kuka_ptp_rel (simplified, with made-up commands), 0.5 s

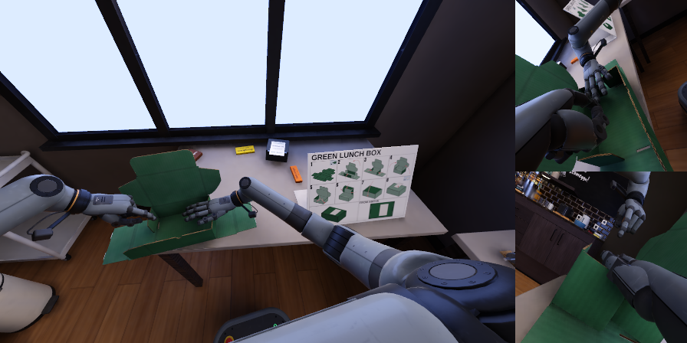R joints 27 17 -36 79 93 -59 -65, 494 81 791, -14 50 -85, 8 86 50, 28, tips 58 103 74, 33 142 96, 6 153 101, -22 144 97. L joints 23 85 -32 110 114 -60 -58, 482 306 920, 0 1 -100, -22 98 1, 0, tips 36 -78 95, 30 -111 121, 6 -40 67, -13 -38 60. Torso joints 673. Base. Head -14 46. Camera 123 -21 1430, 68 -17 -72, -25 -97 0

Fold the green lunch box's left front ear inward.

R: PTP_REL {A1 0.14, A2 -0.10, A3 0.05, A4 -0.33, A5 0.09, A6 -0.07, A7 -0.14}
R: GRIP(26.9)
R: SET_thumb({thumb_x -1.4, thumb_y 0.6, thumb_z 0.5})
L: PTP_REL {A1 -13.36, A2 14.12, A3 5.00, A4 4.33, A5 7.88, A6 8.44, A7 -5.16}
L: SET_thumb({thumb_x 0.4, thumb_y 0.0, thumb_z -1.1})
